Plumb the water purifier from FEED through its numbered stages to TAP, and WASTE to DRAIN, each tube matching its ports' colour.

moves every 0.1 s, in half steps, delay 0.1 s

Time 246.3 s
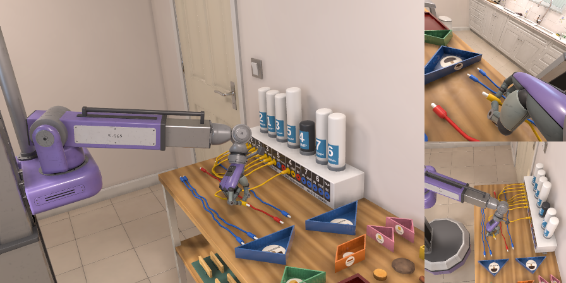C521 R508674543529595492435513425000t518539604i519560602m507532570r492529564l483531557e484619570

R545488568506438496500
R545492568508438495500
R545496568510438497500
R547500569510438497500
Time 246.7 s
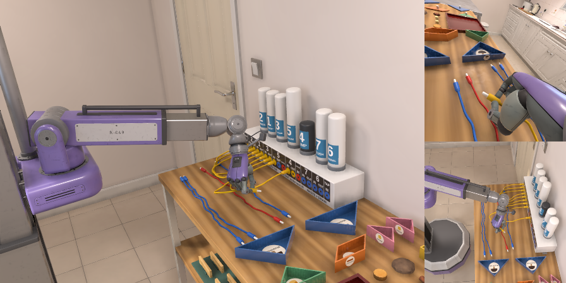C521 R517673557531595508470518406000t518539604i519560602m507532570r492529564l483531557e482617577

R547502569510438497500
R547502569510438497500
R547504567509440499500
R549508563508444501500
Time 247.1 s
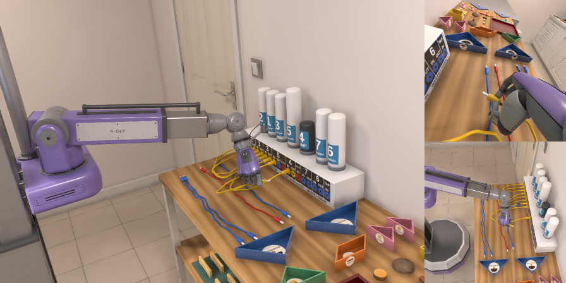C521 R525673569526594523504523403000t518539604i519560602m507532570r492529564l483531557e482617581

R548514559506450500500
R550522549506464500500t504525475i505479486r500500498
R551528541504476500500
R547528528
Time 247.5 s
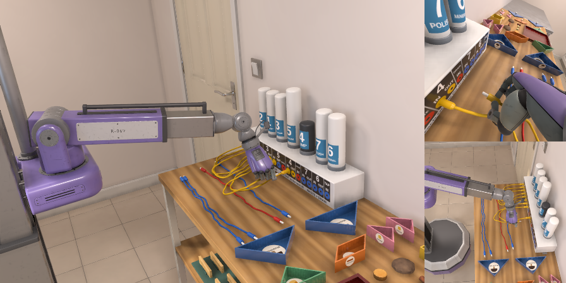C521 R535676582515593534537527411000t518540604i519560603m507532570r492529564l483531557e491620584

R539526521
R527520512
R519514507500500500500
R507506503
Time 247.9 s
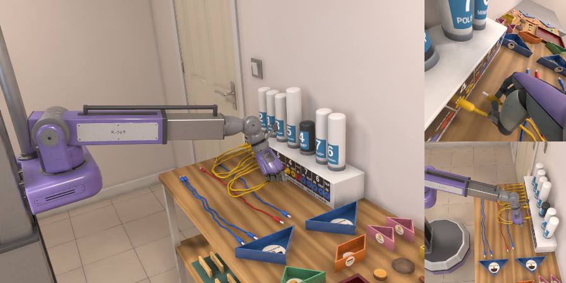C521 R542681586514593535539527412000t518539604i519560603m507532570r492529564l483531557e497624587

hold
R498498499
hold
hold
R507498503499496502500
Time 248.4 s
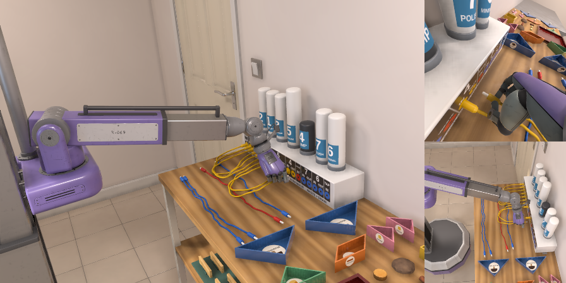C521 R543682587514593535540527412000t518539604i519560603m507532570r492529564l483531557e497624587

R516498508499494504500
R522498510499492504500t504525474
R520498510
R517498506499496502500
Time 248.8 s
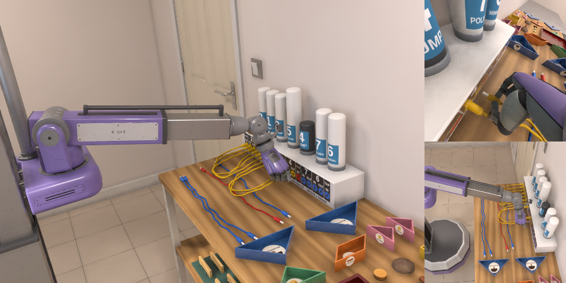C521 R546682588511593535542527414000t518539604i519560603m507532570r492529564l483531557e501624588

R513498505
R509498504
R507498503
hold
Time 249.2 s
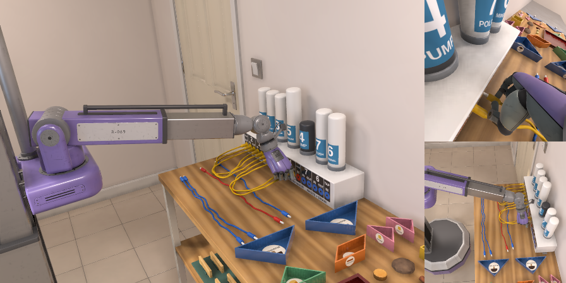C521 R549682589509593534543527414000t518539604i519560603m507532570r492529564l483531557e504624589

hold
R502498501
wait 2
R506498502
R509498504
R511498504500502500500t504525473i504479487
